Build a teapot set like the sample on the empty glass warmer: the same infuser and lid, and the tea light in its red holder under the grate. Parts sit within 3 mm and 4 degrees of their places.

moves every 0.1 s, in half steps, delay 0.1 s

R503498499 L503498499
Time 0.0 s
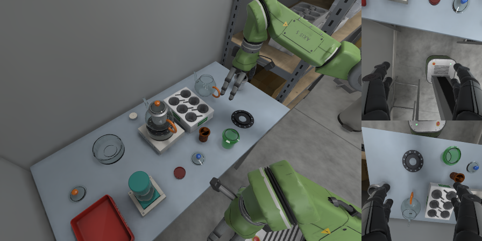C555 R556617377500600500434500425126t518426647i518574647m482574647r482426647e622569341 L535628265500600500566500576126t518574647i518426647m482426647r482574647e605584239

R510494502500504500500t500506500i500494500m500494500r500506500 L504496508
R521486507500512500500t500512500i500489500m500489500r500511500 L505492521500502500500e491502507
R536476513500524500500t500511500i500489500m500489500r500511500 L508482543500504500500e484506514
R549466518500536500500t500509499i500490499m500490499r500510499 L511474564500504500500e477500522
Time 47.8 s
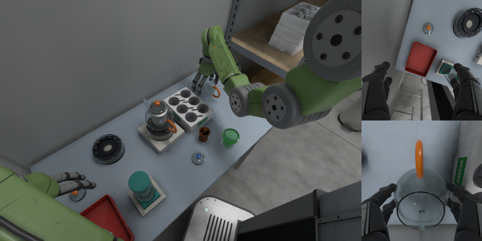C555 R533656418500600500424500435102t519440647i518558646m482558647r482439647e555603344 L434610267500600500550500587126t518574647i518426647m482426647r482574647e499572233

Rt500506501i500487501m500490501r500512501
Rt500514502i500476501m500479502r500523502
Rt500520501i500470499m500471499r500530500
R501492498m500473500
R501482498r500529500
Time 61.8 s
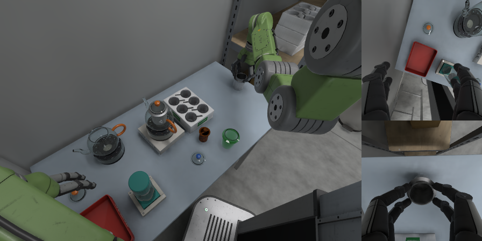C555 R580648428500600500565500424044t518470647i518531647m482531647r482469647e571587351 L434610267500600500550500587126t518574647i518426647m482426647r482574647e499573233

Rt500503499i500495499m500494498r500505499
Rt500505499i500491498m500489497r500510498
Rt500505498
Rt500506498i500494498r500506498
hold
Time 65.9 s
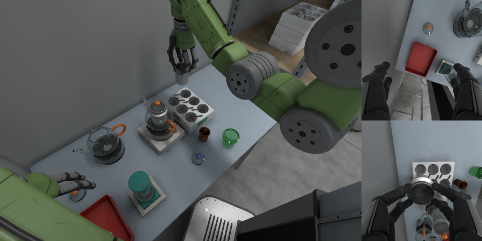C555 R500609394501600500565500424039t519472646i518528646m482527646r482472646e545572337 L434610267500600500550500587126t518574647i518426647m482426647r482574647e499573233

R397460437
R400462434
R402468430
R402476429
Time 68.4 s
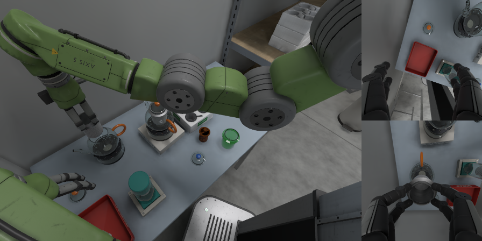C555 R428609331500600500565500424039t519472646i518528646m482527646r482472646e503564319 L434610267500600500550500587126t518574647i518426647m482426647r482574647e499572233

hold
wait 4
R508508501
R511520504
R509532503
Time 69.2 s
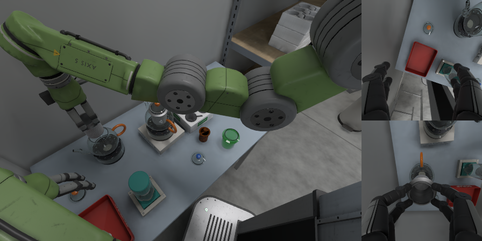C555 R429611331500600500565500424039t519472646i518527646m482527646r482472646e503564319 L434610267500600500550500587126t518574647i518426647m482426647r482574647e499572233

R504538501i501493499m501494499r501505500
R503542499
R503540499
R503542499
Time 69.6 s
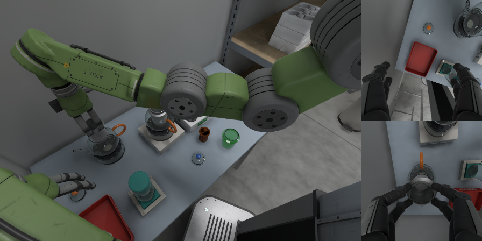C555 R429619331500600500565500424039t519472646i518527646m482527646r482472646e504569319 L434610267500600500550500587126t518574647i518426647m482426647r482574647e499572233

R503540499
R504536499
R504528501500500500500
R504522501
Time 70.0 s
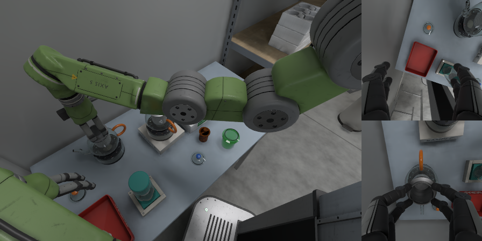C555 R429628331500600500565500424039t519472646i518527646m482527646r482472647e505574319 L434610267500600500550500587126t518574647i518426647m482426647r482574647e499572233

R502512501
R503506499
hold
hold
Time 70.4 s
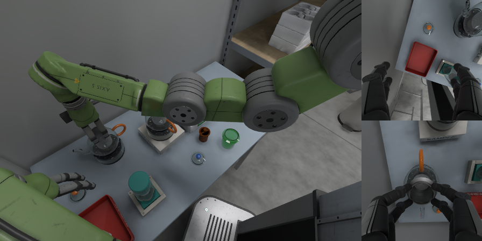C555 R429630332500600500565500424039t519472646i518527646m482527646r482472647e505576319 L434610267500600500550500587126t518574647i518426647m482426647r482574647e499572233

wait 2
Rt500502499i501497499m501497499r501503499 Lt500494500i500506500m500506500r500494500
Rt500499500i500499500m500499500r500501500 Lt500489500i500511500m500511500r500489500
Ri500501500m500501500r500499500 Lt500489500i500512500m500512500r500489500
Rt500499500i500502500m500502500r500498500 L502500501t500491500i500511500m500511500r500489500
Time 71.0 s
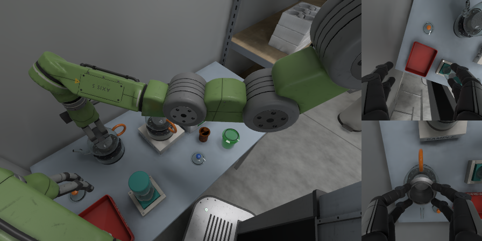C555 R429630331500600500565500424041t519471646i518528646m482528646r482472646e505576319 L434610267500600500550500587111t518564647i518437647m482437647r482564647e499572233

Rt500498500i500502500m500503500r500497500 L493514508500502500500t500494500i500511500m500511500r500489500
R502496501t500497500i500503500m500503500r500497500 L483532517500504500500t500495500i500511500m500511500r500489500
R502486501t500492500i500508500m500508500r500492500 L469556531500506500500t500495500i500511500m500511500r500489500
R502470501 L456578544500508500500t500493500i500511500m500511500r500489500e460530528
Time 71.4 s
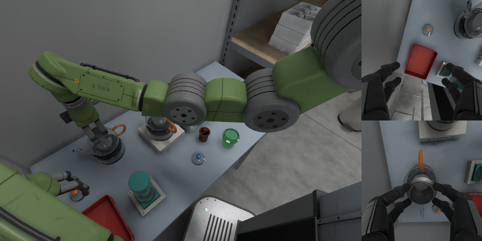C555 R429630331500600500565500424046t519468646i518531646m482531646r482469646e505576319 L431615269500600500552500586092t518557647i518448647m482448647r482552647e497574234

R507452505 L447592551501512503500t500492500i500510500m500510500r500490500
R514440514 L444598554501514503500t500491500i500505500m500505500r500496500
R528446534 L446598555501514503500t500491500i500503500m500503500r500496500
R543462556 L449592552501512503500t500502500i500502500m500502500r500498500
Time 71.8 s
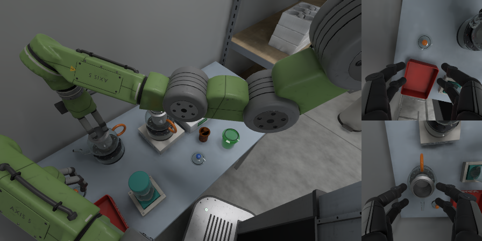C555 R431620334500600500565500424059t519462646i518537646m482537646r482463646e506572320 L419636280502600499559500581072t518546647i518458647m482458647r482542647e487580241

R558478581 L459576543502510505500t500495500i500515498m500515498r500485498
R565484596 L469556533502506505500t500498500i500501500m500501500r500499500
R570486602 L482534519502504505500t500496499
R573484605e534486540 L492514510t500498499
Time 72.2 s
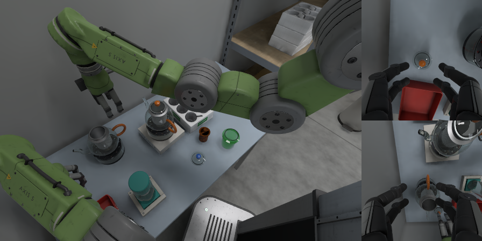C555 R442615351500600500565500424059t519462646i518537646m482537646r482462646e513571326 L410651288501600499564500577062t518542647i518465646m482465646r482536646e477581249

R579484599e538484537 L499504502t500498500e495504502
R584484592
R587488576 L503500497500500500500
R586486561
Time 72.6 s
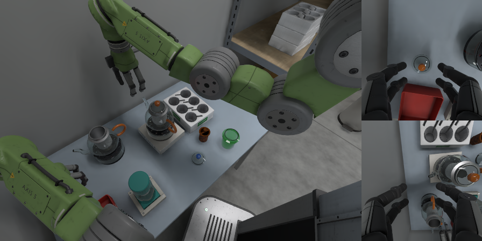C555 R458612373500600500565500424059t519462646i518537646m482537646r482462646e522569334 L410652289500600500564500577064t518540647i518460647m482460647r482540647e476582249

R571490539
R550494520
R526496505
hold
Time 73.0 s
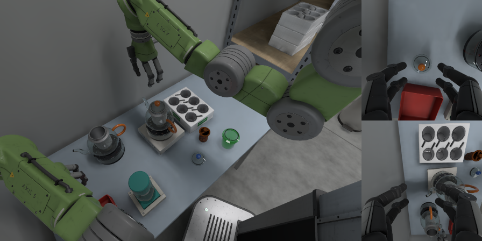C555 R471610381500600500565500424059t519462646i518537646m482537646r482462646e531569336 L410652289500600500564500577064t518540647i518460647m482460647r482540647e476581249

L501500498
hold
hold
hold
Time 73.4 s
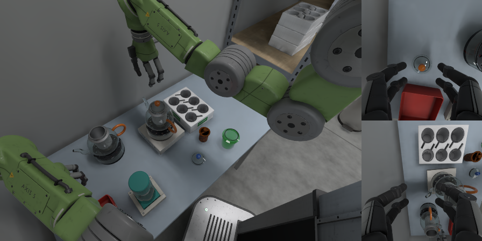C555 R472610381500600500565500424059t519462646i518537646m482537646r482462646e531568336 L410652289500600500564500577064t518540647i518460647m482460647r482540647e476581250

hold
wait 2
R499498496 L501498496
hold
hold
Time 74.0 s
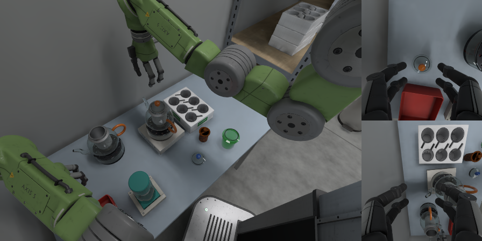C555 R471610380500600500565500424059t519462646i518537646m482537646r482462646e531568335 L410652289500600500564500577064t518540647i518460647m482460647r482540647e476581250

hold
L503508499
L503522499
L501540498
L501550496
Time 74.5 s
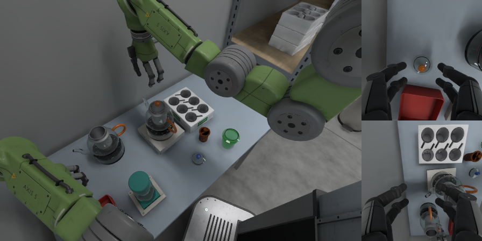C555 R471610380500600500565500424059t519462646i518537646m482537646r482462646e531568335 L410654289500600500564500577064t518540647i518460647m482460647r482540647e476582250

L501544496
L503532499
L503522499
L503514499
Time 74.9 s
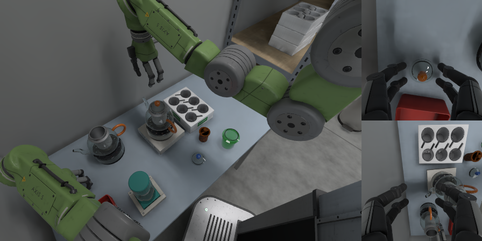C555 R471610380500600500565500424059t519462646i518537646m482537646r482462646e531568335 L410665289500600500564500577064t518540647i518460647m482460647r482540647e474583251

hold
L503502497
hold
hold
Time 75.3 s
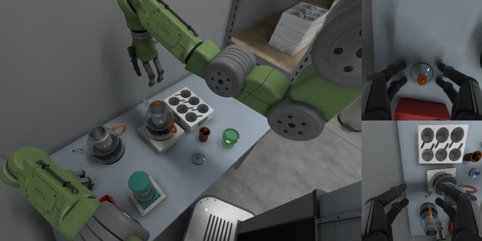C555 R471610380500600500565500424059t519462646i518537646m482537646r482462646e531568335 L410666289500600500564500577064t518540647i518460647m482460647r482540647e474583251

hold
Lr500501500
hold
Lm500499500
Li500499500
hold
Lt500497500i500502500m500502500r500498500
L503500497t500495500i500505500m500505500r500495500
L503498497t500495500
Lt500495500i500505500m500505500r500495500
Lt500495500i500505500m500505500r500495500
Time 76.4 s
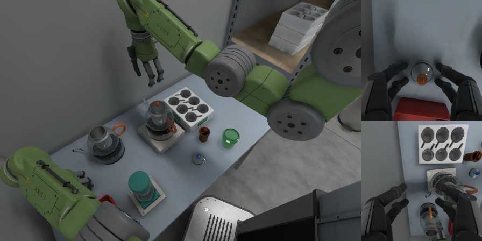C555 R471610380500600500565500424059t519462646i518537646m482537646r482462646e531568335 L410666289500600500564500577055t518535647i518464647m482464647r482536647e474583251

Lt500495500i500505500m500505500r500495500
Lt500495500i500505500m500505500r500495500
Lt500499500i500501500m500501500r500499500
L501498498t500496499i500506499m500507499r500495499
Lt500494498i500508498m500508498r500493498
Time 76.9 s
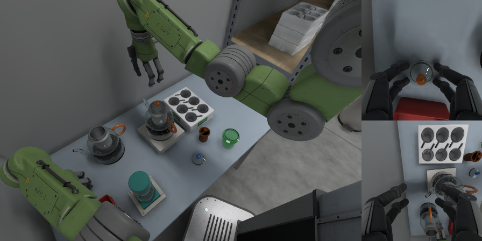C555 R471610380500600500565500424059t519462646i518537646m482537646r482462646e531568335 L410665289500600500564500576049t518532647i518467647m482467647r482532647e474583251

hold
Lt500495499r500494499
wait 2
L503496497
L503488497
L503476499
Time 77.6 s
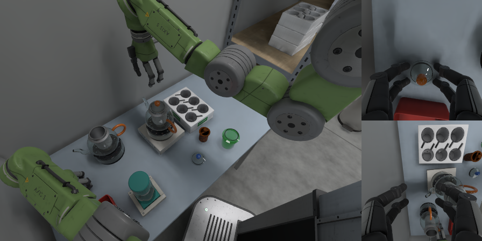C555 R471610380500600500565500424059t519462646i518537646m482537646r482462646e531568335 L410665289500600500564500576047t519531647i518468646m482468646r482532646e474583251

L502452501502504501500
L505428504500508500500
L510408512500510500500
L515392524500514500500
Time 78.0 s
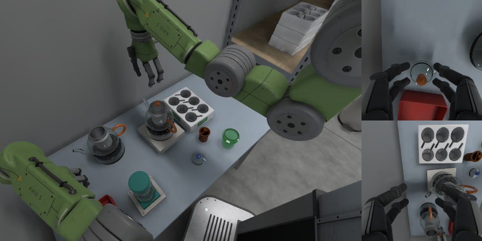C555 R471610380500600500565500424059t519462646i518537646m482537646r482462646e531568335 L410656290500600500567500575047t519531647i518468646m482468646r482532646e476582250

L519388535499516497500
L524392545499518497500e498456529
L531406562501518498500
L540422578500518500500
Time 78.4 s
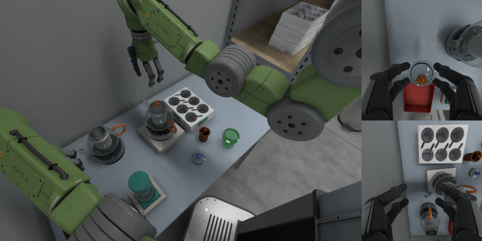C555 R471610380500600500565500424059t519462646i518537646m482537646r482462646e531568335 L413634297500600500574500567047t519531647i518468646m482468646r482532646e478575253

L546442591498518499500
L550458597499518497500
L551468595501516498500
L545474587502514501500
